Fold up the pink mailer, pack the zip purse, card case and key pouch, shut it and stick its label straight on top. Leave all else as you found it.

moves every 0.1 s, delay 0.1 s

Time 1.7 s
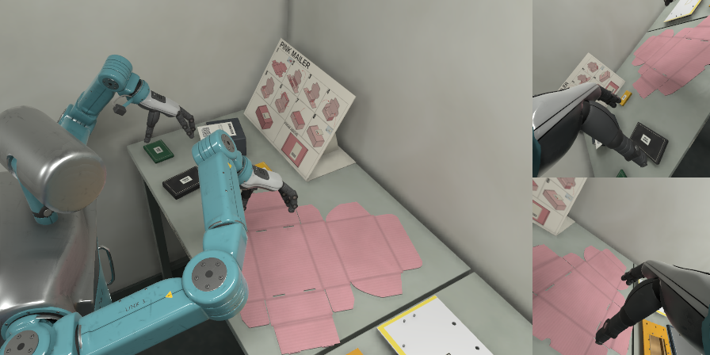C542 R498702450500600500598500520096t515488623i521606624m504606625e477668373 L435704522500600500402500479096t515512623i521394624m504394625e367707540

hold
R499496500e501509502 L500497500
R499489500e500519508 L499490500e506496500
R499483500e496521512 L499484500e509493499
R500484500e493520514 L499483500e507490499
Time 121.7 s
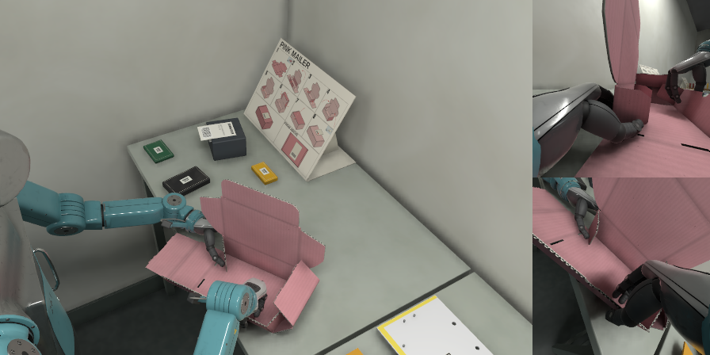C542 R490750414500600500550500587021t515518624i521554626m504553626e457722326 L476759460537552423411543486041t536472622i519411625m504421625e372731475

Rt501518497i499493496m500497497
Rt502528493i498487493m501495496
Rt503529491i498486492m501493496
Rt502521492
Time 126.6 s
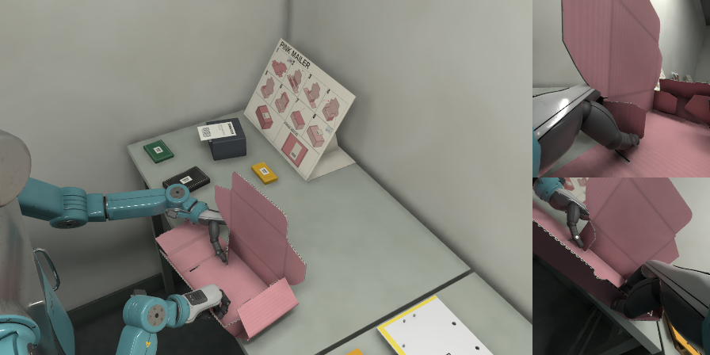C542 R470751414525596516580471552000t515536624i521548625m506549625e423741327 L480754462535553423408536484051t517487625i521419626m504422625e373728478

R488502505500507500500e493502510 L502504497500499501500t498506500
R492501504500505500500e501500505 L501509497501499501500t497506499
R496501503e505499502 L500515497t497506499
Rt507530485m499490494e504499501 L499520497t495506499
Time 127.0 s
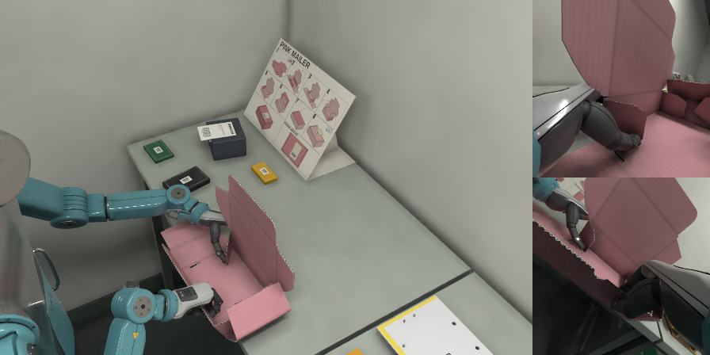C542 R466750415526596514584471545000t515536624i521548625m506549625e420741332 L480754461535553423408535483057t518488624i521416626m504416625e374728478

L498523497t491508500
L499522496t488510501
Rt507530486m497489494 L499521495t482512501
L499519494t477514501
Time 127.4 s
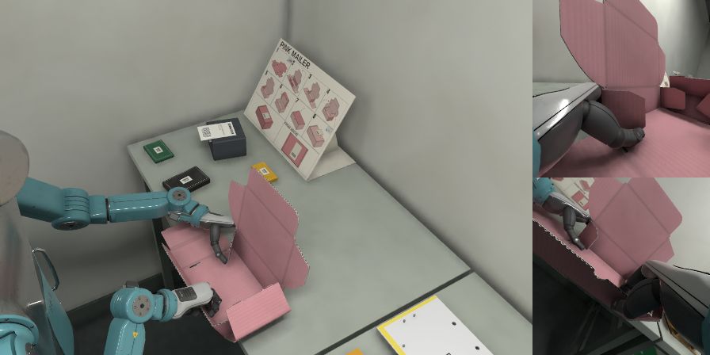C542 R465751415526596513585471544000t515536624i521548625m508549625e421741331 L480757462535553422408534482053t531484623i521416626m504416625e375728477

Lt473516500
Ri498481491m501491495 Lt470518500
Lt468519499
Lt465520498
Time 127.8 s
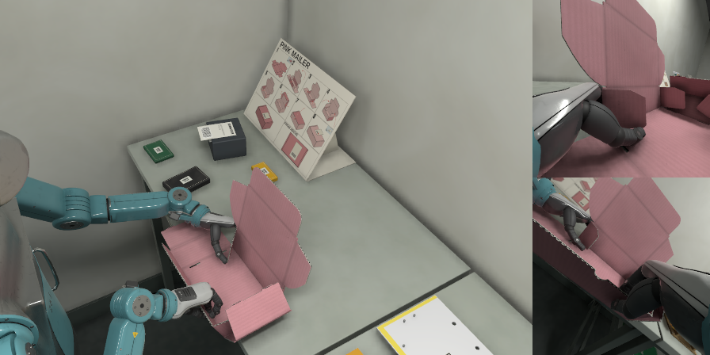C542 R465750415526596514585471544000t514536624i521548625m505549625e421741331 L480757463534552422408534482053t531484624i521416626m504416625e376728477

Rm499489494 L498514493503498499500t468522497
R500502503 L497510493504497499500t466522496
L496505494504496499500t464522494
Ri498482491m502493496 L495499495504496499500t464523494
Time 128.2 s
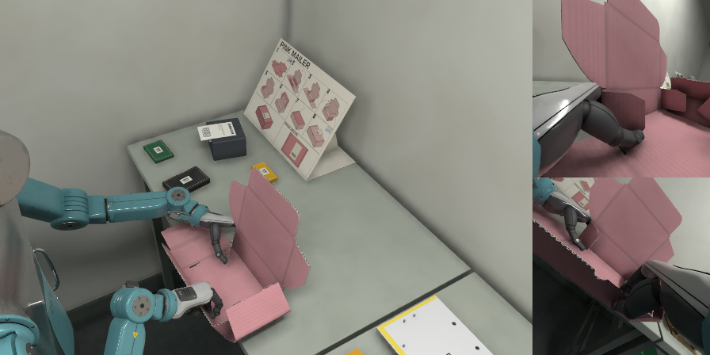C542 R465751415526596514585471544000t514536624i521547625m502549625e421741331 L480756462536552422408533479055t526485624i521416626m504416625e374728477

L494497499t465523493
L492499503506499498500t466524492
L491502505
Rm502491495 L491504505t469522491
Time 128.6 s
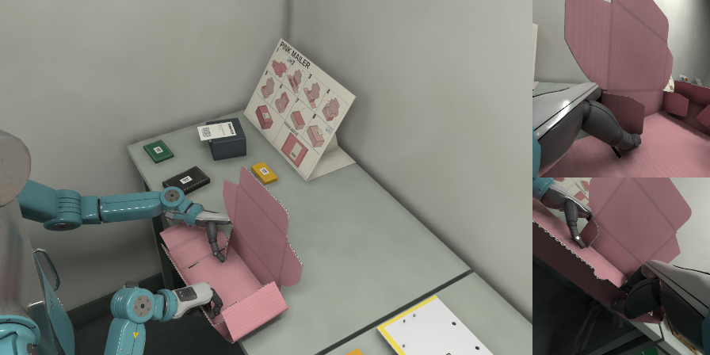C542 R465751415525596514585471545000t515536624i521547625m503549625e421741331 L479753462539550423409533475056t519487625i521416626m504416625e369730478

L492505503
L493506500t472516491e492499506
Rm500490494 L494507497
Lt480510493
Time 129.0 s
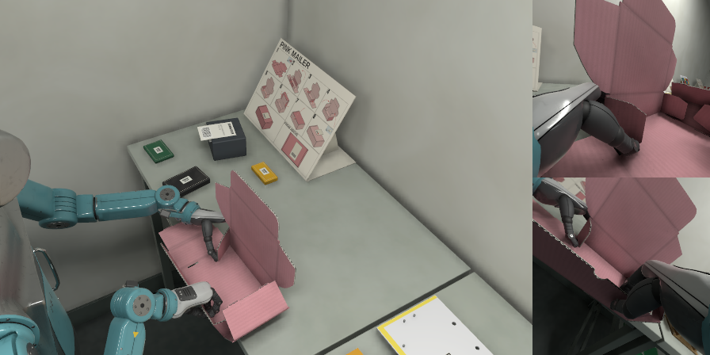C542 R465751416526596514585471545000t515536624i521547625m506549625e421741332 L476752463540550424409534475063t513494624i521416626m504416625e366730479

L496508498t483508494
Lt485509494i501501499
Rt507531485i498483491m498489493 Lt485509495
L499506500505501500500t489510496
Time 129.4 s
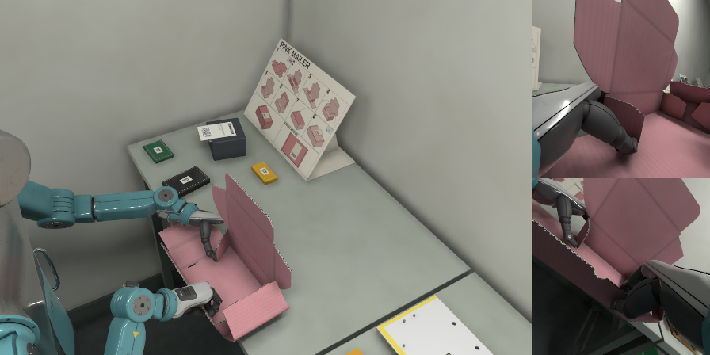C542 R465751416526596514585471545000t515536624i521547625m507549625e421741332 L475753462540551424409534475059t513490622i521416625m504416625e365730480

Lt490510497
Rm497488493 L499506500
L499508499t490510498
L499512499t492511499i499501501
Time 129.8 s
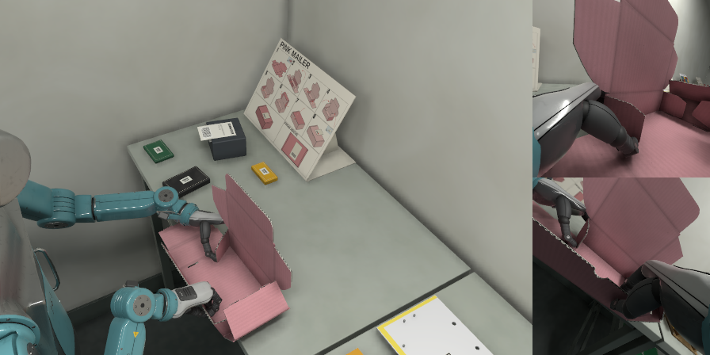C542 R465751416526596514585471545000t516536624i521548625m508549624e421741332 L475754462540552424409534476060t514490621i522416625m504416625e365730480

Rt508530486m499489494 L498517498t497511499
Rt505519493i499489495m500493496 L498521496t494511499
Rt501503499i500498499m500499499 L497525495t493512499
Rt500499500i500501500m499501500 L498525493t488513499
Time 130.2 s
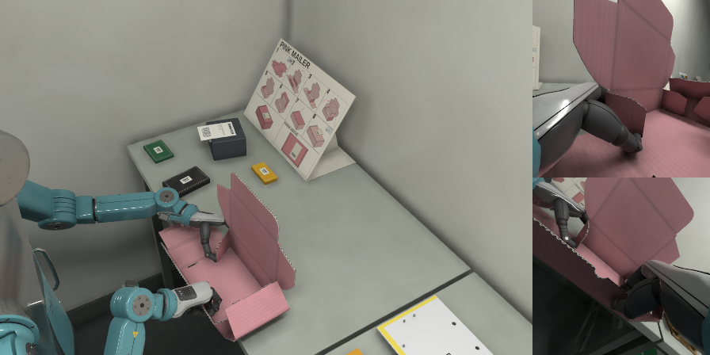C542 R465750416526596514585471545000t515536624i521548625m507550625e421741332 L475756463540553425409535476058t523489620i521415625m504416625e366730479

Rt500499500i500501500m500501500 L498523491
Rt500499500i500502500m500502500 L498521490t480514500
Rt501498500i500503500m500503500 L498519490t481515500
Rt501494500i500511500m500510500 Lt484515501
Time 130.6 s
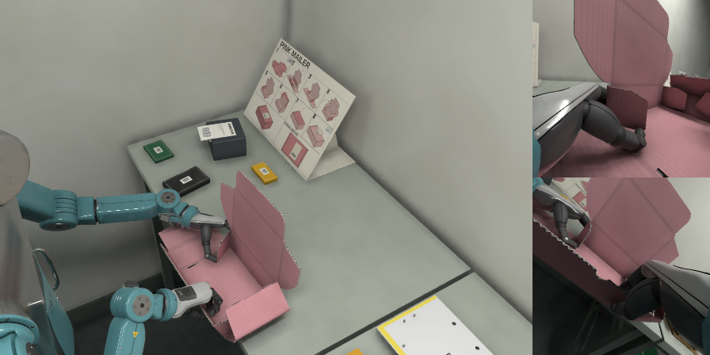C542 R465751416526596514585471545002t515534624i521550625m506551625e421741332 L475758464539553424409534477056t531487619i521416625m504416625e367730478

Rt501487500i500514500m499515500 Lt481514501
Rt501481499i500518500m499513500 Lt477513501
Rt500484500i500518501m498517501 Lt479514501
R501499500t500493500 Lt478514501
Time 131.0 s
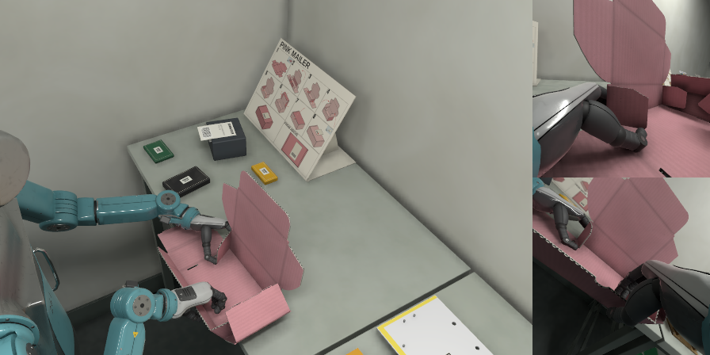C542 R465751416526596514585471545033t516519624i521567625m505566625e421741332 L475758463539553424409533477057t533488619i521416626m504416625e367731478

R500495500t499501500i500507500e506499500 Lt477514501
R499490499e509498501
R498485498t500496501i500507500m500507500e509498503 Lt476514501
R497480497t500491501i500511500m500510500e513496505 Lt475514501
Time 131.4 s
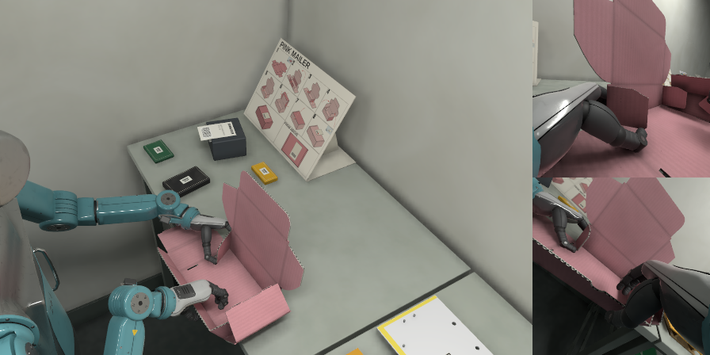C542 R465748415526596514585471545045t515516624i521576625m504577626e423741332 L475758463539553424409533476057t533488619i521416626m504416625e367731478

R497478496500501501500i500509500e517495506 Lt474514501
R501477495500502502500t500499500i500501500m500501500
R507473493500504504500t500496500i500503500m500503500 Lt473513500
R512472491501506506500t500491500i500508500m500509500 Lt472513500
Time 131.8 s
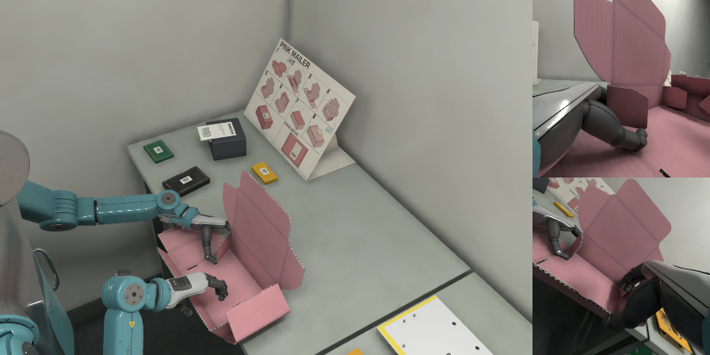C542 R464738413524596514586472543061t515509625i521585626m504585626e429739334 L475758463539553424409533476057t533488620i521416626m504416625e367730478

R516476488502509506500i500509500
R518483484502512505500t500497500i500502500m500503500 Lt471513499
R519491480503515503500t500496500i500504500m500504500 Lt470513499
R519497478504516502500t500496500i500505500m500504500
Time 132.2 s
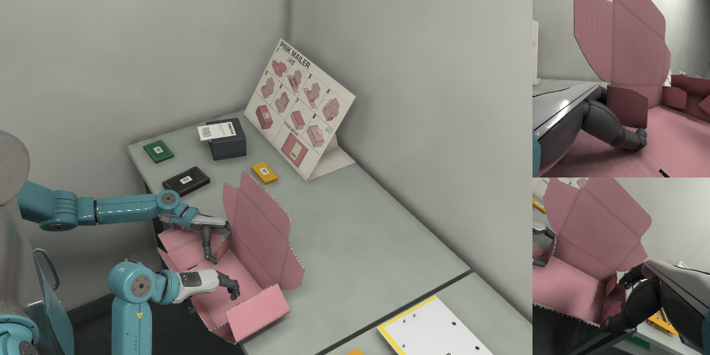C542 R470728407519597514593478528076t515501625i521592626m504593626e432738341 L475758463538553424409533476057t533488620i521416626m504416625e367730478

R519501477503517502500e501501493 Lt469513499
R519506478503516501500 Lt468513499i501500499
R517514480502513501500
R514522482501510500500 Lt469511499
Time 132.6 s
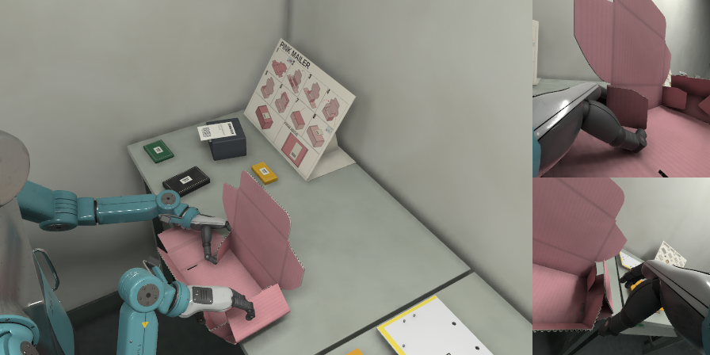C542 R477729397520597515598479505085t515497625i521598626m504597626e431738338 L475758463538552424408533476057t532488620i521416625m504416625e367730478

R511527484500508500500 Lt464511498
R508528489499506500500 Lt469511499
R504526496499504500500 Lt466510498i500500501
R500524503500502500500 Lt468511499
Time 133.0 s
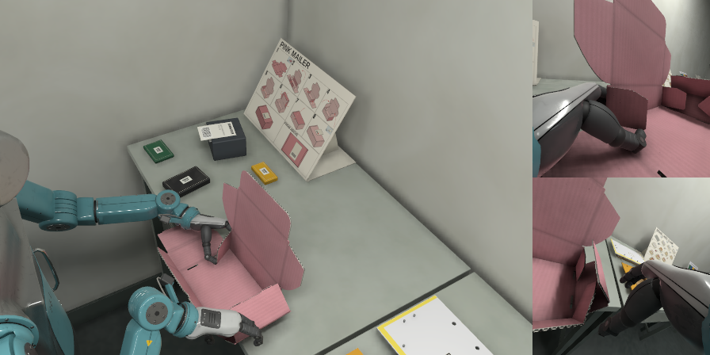C542 R481740391521597513598479494086t515497625i521598626m504597626e426740330 L475758462538552424408532476057t531488620i521416625m504416625e367730478

R498522506e492502493 Lt465510498
R497518509 Lt467511498
R496511513500501499500 Lt464510497i500501500
R496504517500502498500 Lt466510498
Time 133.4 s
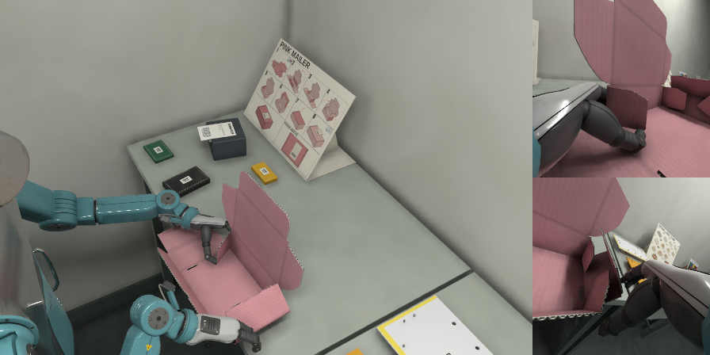C542 R480748393521597513598479493086t515497625i521598626m504597626e422741328 L475758462538552424408532476057t531488620i521415625m504416625e367730478

R498498520500502497500 Lt463509497i500502500
R501496520499500497500t500499500 Lt465510498
R505496520499498497500t501504501i500497501m500499500 Lt462509497
R506497519499495497500t501513501i500492501m500496499 Lt465510497
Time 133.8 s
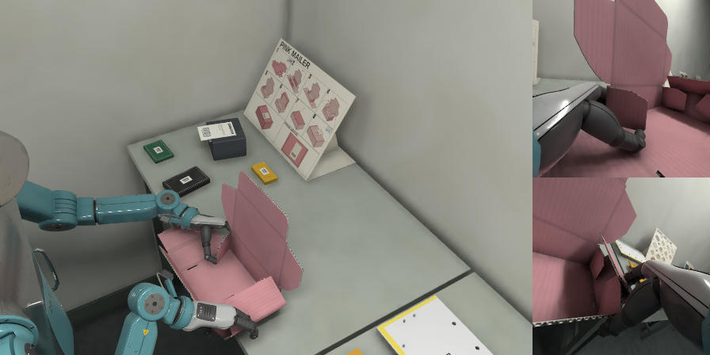C542 R479747401526596512596475491086t514496625i521598626m504597626e421741335 L475758462538552424408532476057t530488620i521416625m504416625e367730478

R505497517499490496500t502524501i500485501m500492499 Lt462509496
R503496515498486496500t502528500i500482501m500491500e515496492 Lt465510497
R502493511497484495500t503519500i500489501m500495500e521494486 Lt463509497
R501491510497484494500t503512498i500494499m500496500e519494485 Lt465510498i501501500
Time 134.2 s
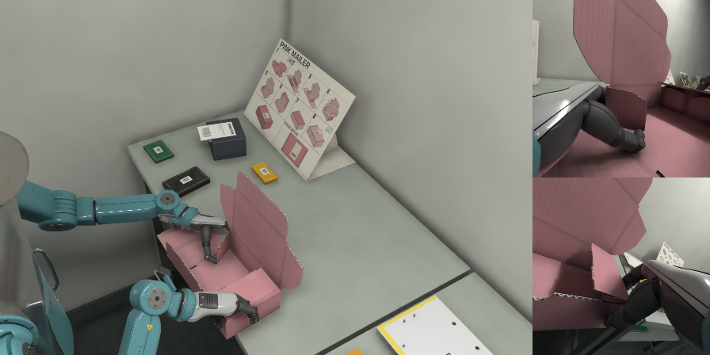C542 R480746407529595513595470504062t513510626i520585627m504590625e425740336 L475758462539552424408532476057t529488620i521416625m504416625e367730478

R500492510497483495500t503502499i501500499m500499500 Lt463509497
R498494512497482497500t502498499i502501499m500501500 Lt465510497
R497495513498481498500t501501499i504496499m500496500 Lt463510497
R494496515499479498500t500500499i505497500m500496500 Lt465510497
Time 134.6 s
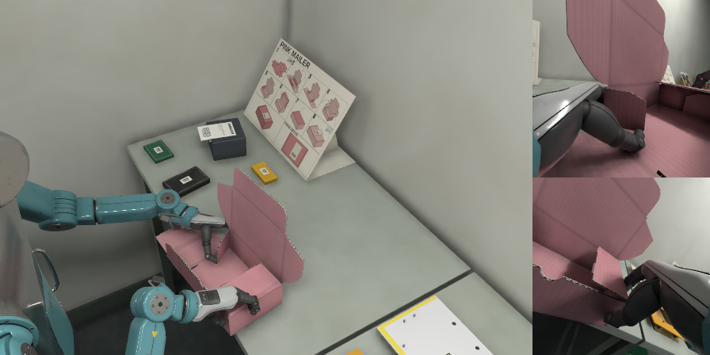C542 R481744408532594514590465527058t515514625i516585626m504587625e432738330 L475757463539552424409532475057t529487620i521415625m504416625e367730478

R492496517499478499500t500491500i506506500m500506500 Lt463509497
R489497520500478500500t500499500i507498500m501497500 Lt466509498
R486498523501477502500t500494500i507503500m501500500 Lt465508497i501503500
R501501502500501500500t500494499i510505500m502504500 L501502502500500500500t467507498
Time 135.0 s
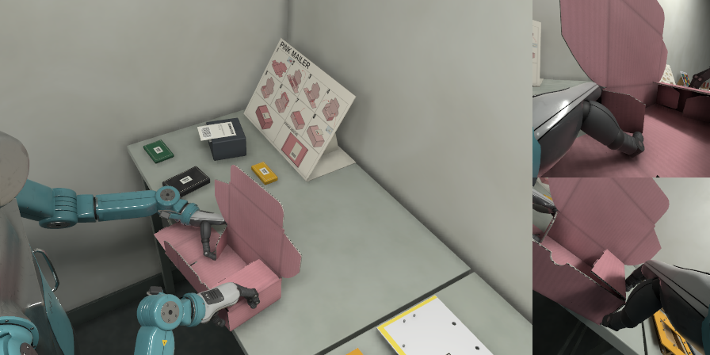C542 R481744411529594519580466550060t515510625i513584625m502585625e437735324 L474757465538553424408531476059t526489619i521415625m504416625e367729479

Rt500490499i511513500m501510500 L501502501500500500500
Rt500492500i509514500m501508500 Lt469506496
Rt500495500i505510499 Lt471506496
Ri503506499 Li500503501
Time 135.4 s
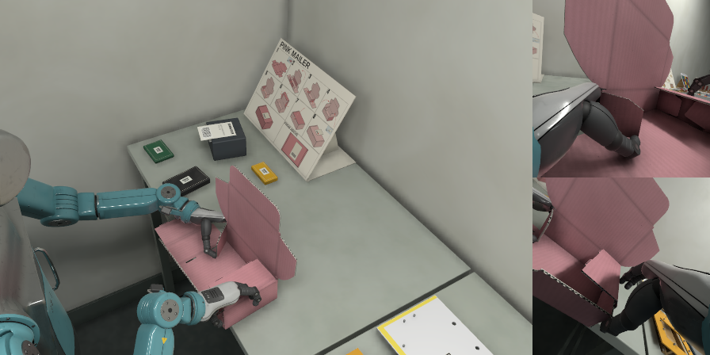C542 R481744411530594517582465546079t515500624i523596625m504594625e436736324 L474755466537550421407528474060t518491620i521415625m504416625e367729480

L500507499
Ri501501500 L500506499
Ri500500501 L500505499
Ri499499500 L500505500
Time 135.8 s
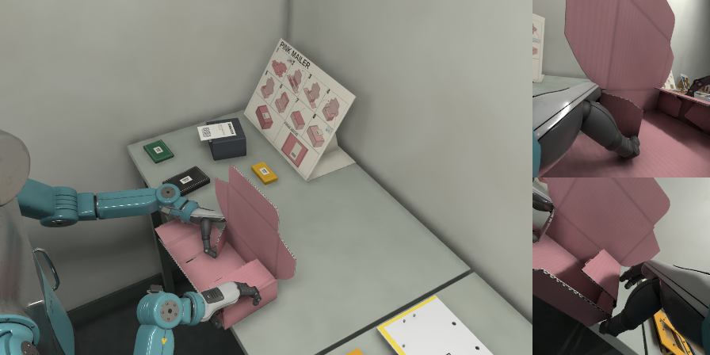C542 R481744411530594518582465546082t515499624i524599625m504594625e436735324 L474755466537549421408528474060t517491620i521416626m504416625e367729480

Ri499498500 L499504500i501503499
Ri499498500
Ri499497500 L499505500
hold
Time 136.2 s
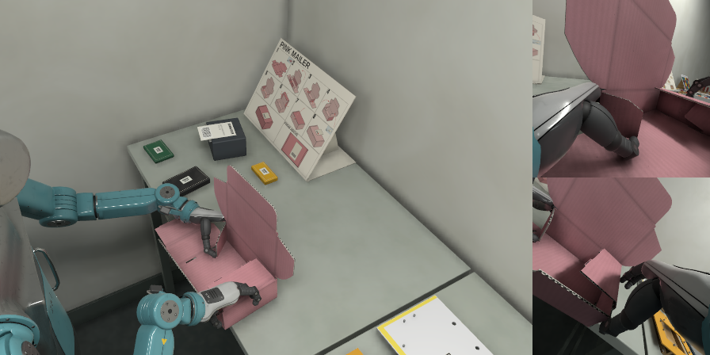C542 R481744411530594518581465546081t515499624i522597625m504594625e436735324 L474754465538549422408529474060t516491620i521416625m504416625e366729480

Ri500497501
Ri500497501
hold
Ri500496500 L499509500507500498500
L499512500508500497500
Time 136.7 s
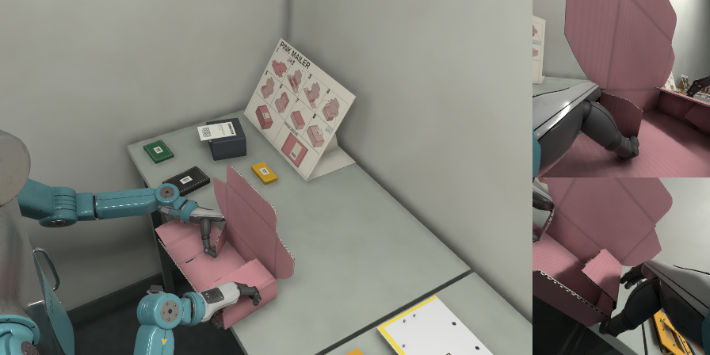C542 R481744411530594518581465546081t515499624i521596625m504594625e436735324 L474754465538549422408529474060t516491620i521416625m504416625e366729480

L498515500509500497500t474506496
R498500499i500498501 L498517500509499497500
R494499496 L498519499510499497500
R491498496 L498520499510499497500
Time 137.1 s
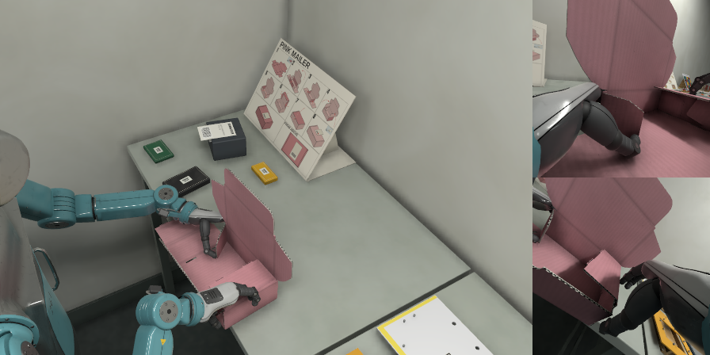C542 R480744410530594518581465546080t515499624i521594625m504594625e436735324 L474755466540551424409532474059t520490620i522416625m504416625e365730479

R489497499i501498500 L498521498
R488497504501500501500 Li499502500
R488498511502501501500i501499500
R488499515502498501500 L499520497506500497500
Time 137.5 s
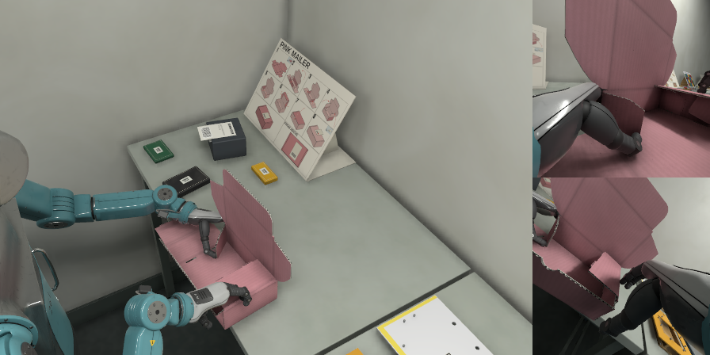C542 R475742410530594519582465545080t515499624i520594625m504594625e434736324 L474756466541553426409533474057t523489620i522416625m504416625e365730480

R491500514502492501500
R493501512503486501500i501499500e510495490
R496501511503484501500e514492486 Li500501501
R497501510502485502500i500501500
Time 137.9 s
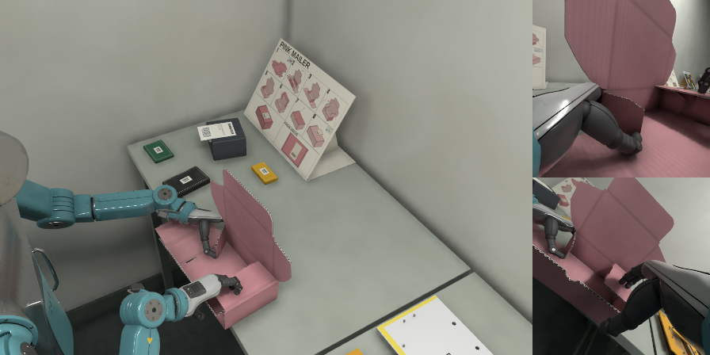C542 R471741416526593526575463555080t515499624i522593626m504595625e434737324 L474756466541554426409534475057t523488620i521416625m504416625e365730480

R499501508502489502500
R500501505501493501500
hold
hold
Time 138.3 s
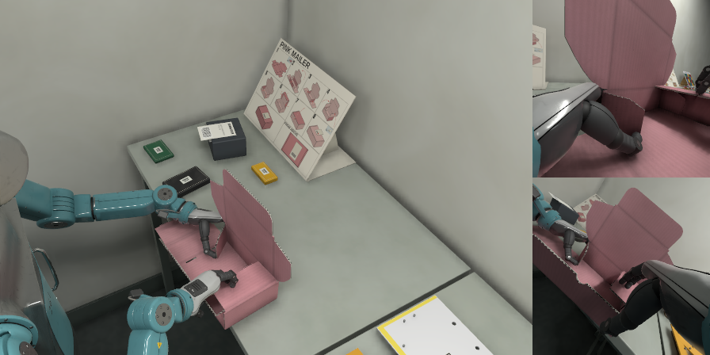C542 R469741419521593531567463564080t515499624i522594626m504595625e438734321 L474756466541554426409534475057t523488620i521416626m504416625e365730480

Rm501499501 Li500501499
hold
hold
R503502502m500499500
hold
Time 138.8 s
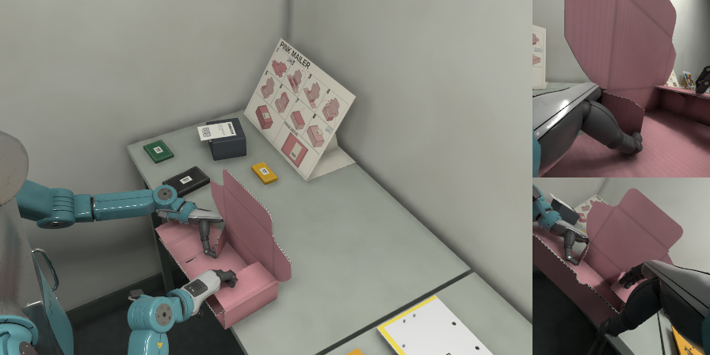C542 R469741419521593531567463564080t515499624i521594626m505594626e438734320 L474756466541554426409534475057t523488620i521416625m504416625e365730480

hold
hold
R506502500500499500500 L499518497
R510501499m500501500 L499517497i499500500
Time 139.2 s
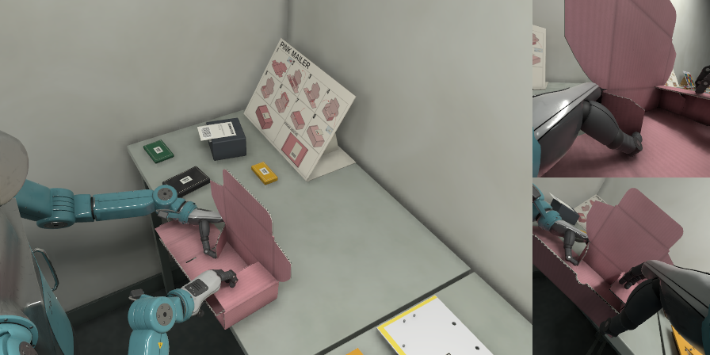C542 R469741419521593532567463564080t515499624i521594626m505594626e438734320 L474756466541554426409534475057t523488620i521416625m504416625e365730480

R514501498500498500500 L499515497
R515501498m499501499 L499514497
R516501498500498501500 L499513497i501500500
R515500499499498501500
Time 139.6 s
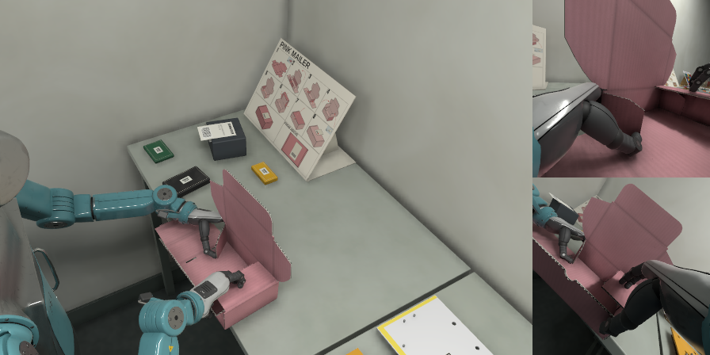C542 R475741418521592532565463566080t515499624i521594626m504594625e441732318 L474756466541554426409534474057t523488620i520416625m504416625e364730480

R513501502
R510501504
R508501505499500501500t498503501m500500501
R506502504
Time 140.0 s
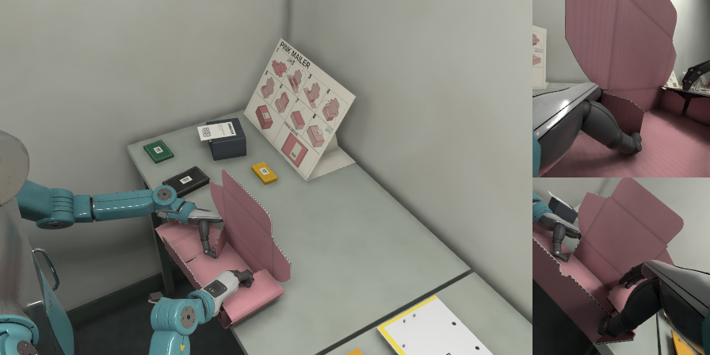C542 R479741418519593532565464567082t517497624i521594626m504595625e444730318 L474756466541553426410534474057t522488620i521415625m504416625e364730479

R504502503
Rt498505500
Rt498505500 Li501501501
Rt497505500
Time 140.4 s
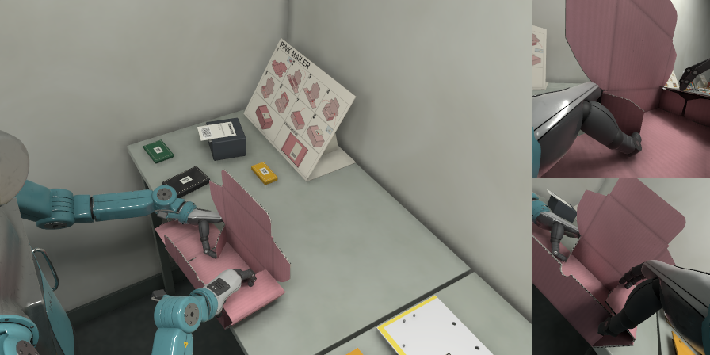C542 R480741419519593531565465567082t516498624i521594626m504595626e445730319 L474756466541553426410534474057t522488620i521415625m504416625e364730479

R502501501501499501500
R503502500502498503500 Li500501500
R503503500504498506500t498505501
R502503503504497508500m501499500
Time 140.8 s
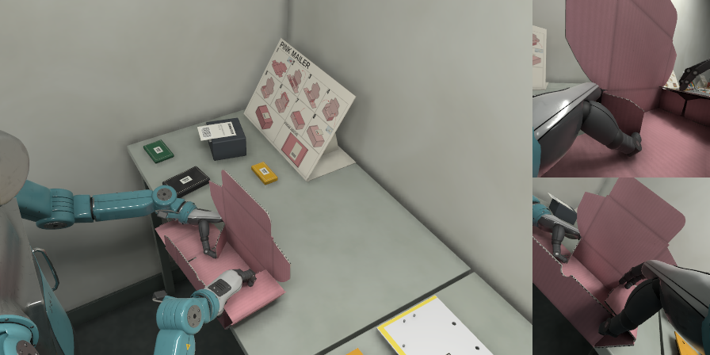C542 R480741419515593533565465568082t515498624i521594626m504595626e446729319 L474756466541553426410534474057t522488620i522415626m504416625e364730479

R500504507503497507500t498506501
R497505510500498505500
R495507512496499502500 Li499501499
R494511513491499499500t502508501
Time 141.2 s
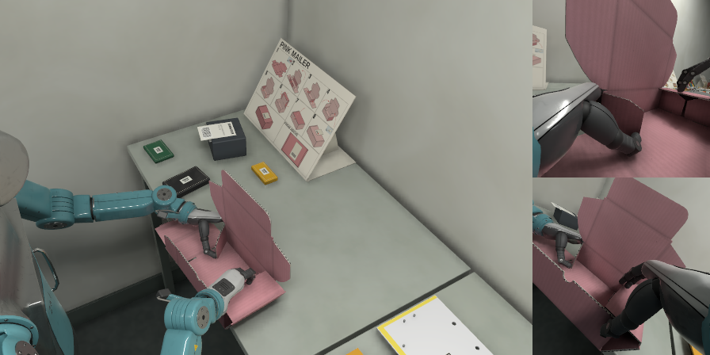C542 R479742421507593536566469569083t512497624i521594626m504596625e447729319 L474756466541553426410534474057t522488620i522415626m504416625e364730479

R494514512488499497500t503509501
R496516509488500497500t504510501m501496501 Li500502500
R498518506490500499500t504511501
R499517505493499502500t505512501m502494502
